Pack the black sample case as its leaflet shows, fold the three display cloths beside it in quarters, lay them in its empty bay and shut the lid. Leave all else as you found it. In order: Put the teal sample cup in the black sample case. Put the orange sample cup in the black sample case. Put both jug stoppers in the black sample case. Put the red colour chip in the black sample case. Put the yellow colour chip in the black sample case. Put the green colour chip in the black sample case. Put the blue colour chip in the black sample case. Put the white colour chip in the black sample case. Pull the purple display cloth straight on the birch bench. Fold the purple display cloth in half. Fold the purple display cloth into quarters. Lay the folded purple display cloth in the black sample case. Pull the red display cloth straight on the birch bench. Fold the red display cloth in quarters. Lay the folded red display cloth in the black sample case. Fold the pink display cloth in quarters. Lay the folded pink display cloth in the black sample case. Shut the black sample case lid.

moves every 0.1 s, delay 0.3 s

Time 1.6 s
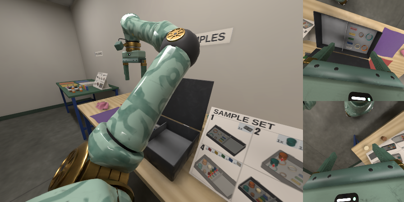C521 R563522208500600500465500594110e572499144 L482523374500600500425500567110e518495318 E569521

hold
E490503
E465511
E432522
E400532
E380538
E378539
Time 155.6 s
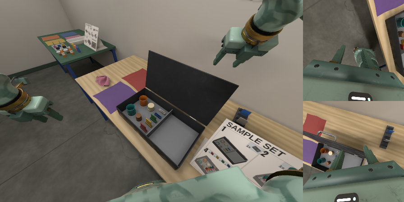C548 R576549340511587549597501476059e628522276 L400592307498599517599500512049e365534234 E488548

R550516500500507499500
R550516500500507499500
R550516500500508499500
R550516499500508499500
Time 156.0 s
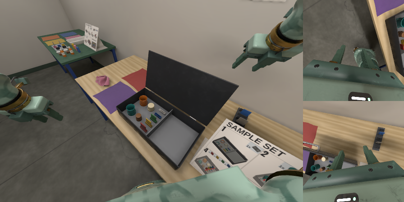C548 R597555340516586548595501467059e634535266 L400592307498599517599500512049e365534234 E488548

R550517499500508499500
R549518500500508499500
R548520501500508499500e501515486
R544523502500507500500
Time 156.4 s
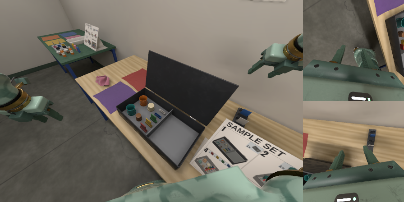C548 R618562340521586546591501458059e637545257 L400592307498599517599500512049e365534234 E488548

R540527503500507500500
R536532505500507499500
R532537506500507499500e500501496
R527541508500507499500e501495497
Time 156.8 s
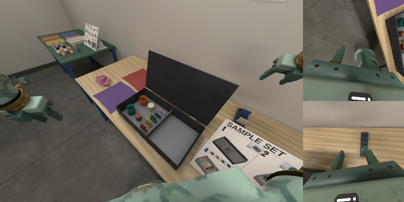C548 R636571341525587544586501449059e637550251 L400592306498599517599500512049e365534234 E488548

R525543508500507499500e501492501
R524545509500507499500e500492507
R523544509501506500500e500490510
R522544508501506500500e500487514
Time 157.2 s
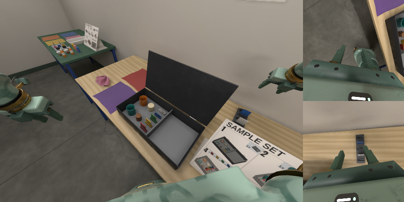C548 R648588344529587540581500441059e637549251 L400592307498599517599500512049e365534234 E488548

R521544507500506499500e498488519
R518542507500505499500e496491523
R514540506501504500500
R511536503501503500500
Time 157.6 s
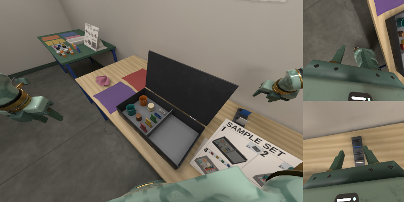C548 R657607348533587537575500434059e637544257 L400592306498599517599500512049e365534234 E488548

R508532502
R504526501
R501519500500501500500
R500512499
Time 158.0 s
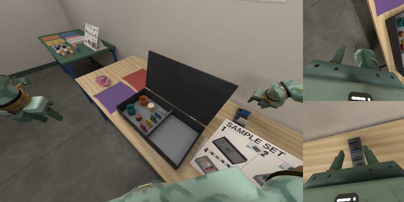C548 R662623350534587537572501431059e634543266 L400592307498599517599500512049e365534234 E488548

R501507499
R501504499
R500501500
hold
